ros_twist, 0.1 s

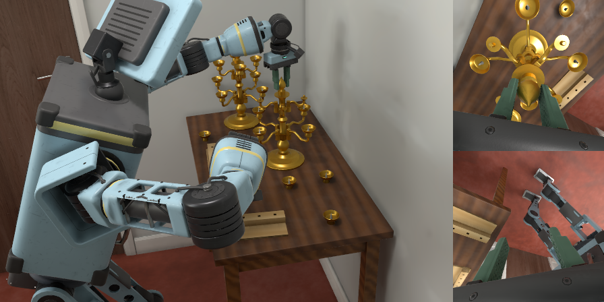R 333 -146 253, -25 20 -95, -72 -70 4, 60. L 631 464 307, 0 0 -100, -94 -35 0, 31. Base. Camera 249 -1234 1055, 9 86 -50, 99 -14 -8

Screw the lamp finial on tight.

right_twist: {linear: {x: 0.000, y: 0.000, z: 0.000}, angular: {x: 0.00, y: 0.00, z: 0.00}}
right_gripper: {position: 0.060}
left_twist: {linear: {x: 0.000, y: 0.000, z: 0.000}, angular: {x: 0.00, y: 0.00, z: -2.19}}
left_gripper: {position: 0.000}
cmd_vel: {linear: {x: 0.000, y: 0.000}, angular: {z: 0.00}}
